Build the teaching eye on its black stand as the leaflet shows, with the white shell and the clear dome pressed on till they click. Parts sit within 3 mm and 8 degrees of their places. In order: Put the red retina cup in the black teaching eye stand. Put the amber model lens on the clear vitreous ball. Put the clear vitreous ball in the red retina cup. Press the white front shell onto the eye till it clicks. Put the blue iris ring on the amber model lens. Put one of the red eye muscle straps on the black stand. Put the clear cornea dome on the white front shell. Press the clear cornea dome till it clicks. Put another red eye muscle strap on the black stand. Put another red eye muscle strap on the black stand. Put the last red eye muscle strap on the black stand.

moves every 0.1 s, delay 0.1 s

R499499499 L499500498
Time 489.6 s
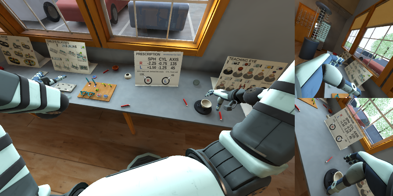C554 R596616329500600500475500597081t513490603i518589604m503590605r489590602e577511289 L394574336498519598599511499080t513510603i518411604m503411605r489410602e443510267 E485555

R499502499 L499502498
R500508499e500509501 L499509499e500510501
R500516498e499518500 L500517499e500518500
R499523498e500523501 L500523499e500524502
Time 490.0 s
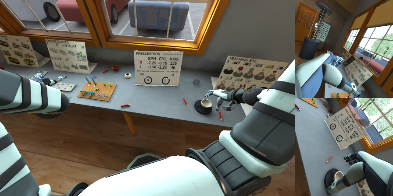C554 R596616329500600500475500597081t513490603i518589604m503590605r489590602e577510290 L394575336498520598599511499080t513510603i518411604m503411605r489410602e443509268 E485555

R499525499e502524503 L500525498e499526506
R499524499e502523503 L499524498e499525505
R499520499e500521501 L499521499e500522502
R499519498e499521500 L499520498e500521501
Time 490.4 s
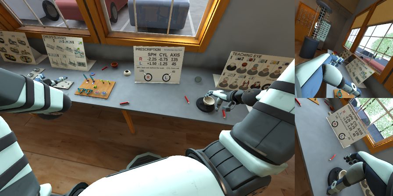C554 R596618329500600500475500597081t513490603i518589604m503590605r489590602e578511290 L394576336498519598599511499080t513510603i518411604m503411605r489410602e442510269 E485555

R500518498e499521500 L500520498e500521500
R500514499e496518498 L500516498e500518495
R499508499e495512498 L499508499e500511494
hold
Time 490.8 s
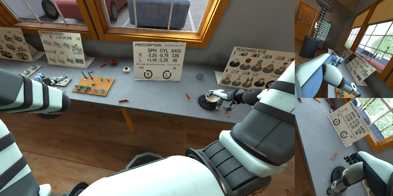C554 R596616329500600500475500597081t513490603i518589604m503590605r489590602e578510289 L395575336498520598599511499080t513510603i518411604m503411605r489410602e443509268 E485555

L499499498
hold
R500500499
hold
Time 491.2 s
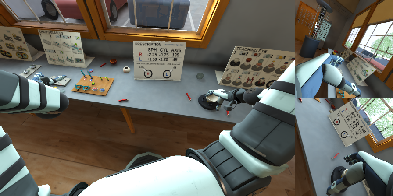C554 R596616329500600500475500597081t513490603i518589604m503590605r489590602e577511289 L394574336498520598599511499080t513510603i518411604m503411605r489410602e443510267 E485555

L500502499
L502509499498501499500e494503503
L506520500495502498500e488504504
L510531501491503497500e482507505
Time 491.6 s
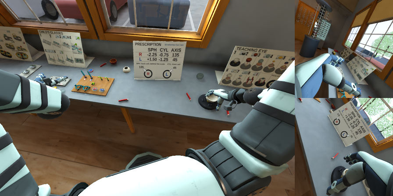C554 R596616329500600500475500597081t513490603i518589604m503590605r489590602e577511289 L395577337499522598599510498080t513510603i518411604m503411605r489410602e442510268 E485555

L515541501488504495500e476511507
L521549499486506494500e470514508
L528554497485508494500e464519509
L533555495484509493500e460524507
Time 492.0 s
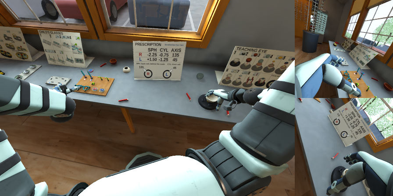C554 R596616329500600500475500597081t513490603i518589604m503590605r489590602e577511289 L403596337508538592599502490080t513510603i518411604m503411605r489410602e432514270 E485555

L538554493484511492500e456529504
L542550491485513492500e454532501
L543542490487513492500e453536498
L541533490489513493500e453540493
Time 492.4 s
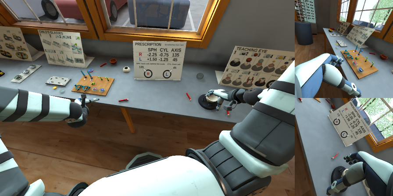C554 R596616329500600500475500597081t513490603i518589604m503590605r489590602e577511289 L421618334528556578596487475080t513510603i518411604m503411605r489410602e415526273 E485555

L536524491491514493500e453543486
L529515492494513494500e455543479
L520506493497511496500e459543474
L510500494499510498500e463543469
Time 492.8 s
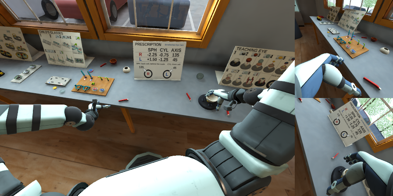C554 R596616329500600500475500597081t513490603i518589604m503590605r489590602e577511289 L436628330546561565588475460080t513510603i518411604m503411605r489410602e396543268 E485555

L499495496501508500500e468538463
L489492496502506503500e474535460
L480491495503504505500e477531460
L474491494503503507500e483526458
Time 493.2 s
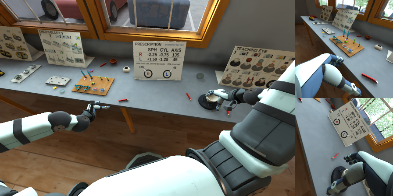C554 R596616329500600500475500597081t513490603i518589604m503590605r489590602e577511289 L434625329551561561584478451080t513510603i518411604m503411605r489410602e383559254 E485555

L471491493503502508500e487520460
L469491491503500509500e491516462
L471492491502500509500e494510468
L474493491501500509500e497508473
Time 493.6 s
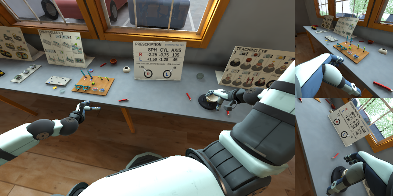C554 R596616329500600500475500597081t513490603i518589604m503590605r489590602e577511289 L421622326544564563586490449080t513510603i518411604m503411605r489410602e377568237 E485555

L478494492500499508500e498507480
L483496493500499506500e498503485
L489497496
L496498498501500501500
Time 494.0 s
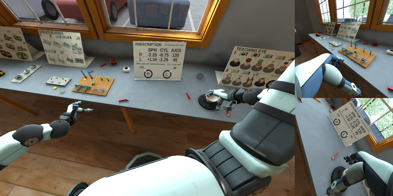C554 R596616329500600500475500597081t513490603i518589604m503590605r489590602e577511290 L412620323537568563586499450080t513510603i518411604m503411605r489410602e376571227 E485555

hold
hold
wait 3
L500499498
hold
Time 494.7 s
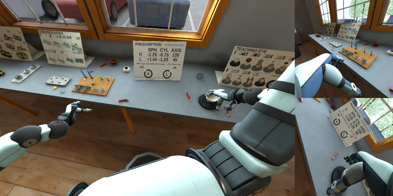C554 R596616329500600500475500597081t513490603i518589604m503590605r489590602e577511289 L412620323537568563586500450080t513510603i518411604m503411605r489410602e376571225 E485555

hold
L501499499
R499500499
R497502500500499501500
R492506500499499502500
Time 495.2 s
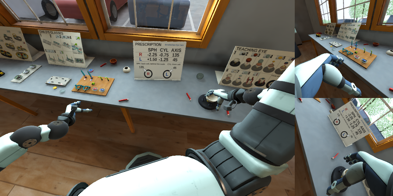C554 R596616329500600500475500597081t513490603i518589604m503590605r489590602e577511290 L412620323537568563586500450080t513510603i518411604m503411605r489410602e376571225 E485555

R487510501499498504500
R481513501499497506500e509507504
R475516501498496507500e512509504
R469518501498496508500e512511506
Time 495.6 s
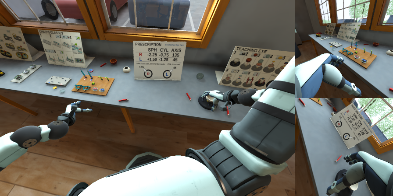C554 R591620329495600499472500596081t513490603i518589604m503590605r489590602e580513291 L412620323537568563586500450080t513510603i518411604m503411605r489410602e376571225 E485555

R464518501498495510500e514514509
R459518500498494512500e516517509
R453517500499494513500e517519509
R449514499499494514500e518521508
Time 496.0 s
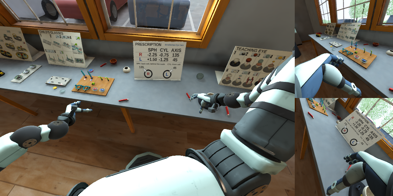C554 R575628330481598495465498594081t513490603i518589604m503590605r489590602e585518294 L412620323537568563586500450080t513510603i518411604m503411605r489410602e376571225 E485555

R445509498499494515500e520522507 L500499499
R444504498500494516500e520524506
R442498499501495517500e521527505
R444492499501496517500e521528503
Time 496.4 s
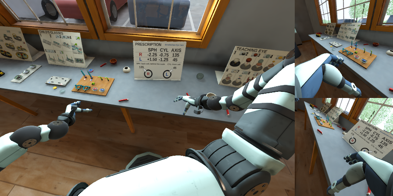C554 R551632330461592491458491590081t513490603i518589604m503590605r489590602e593528297 L412620323537568563586500450080t513510603i518411604m503411605r489410602e376571225 E485555

R447489499501498517500e519528504
R454491499498500514500e516529504
R462498499494504510500e513528505
R471504500490507506500e509526506
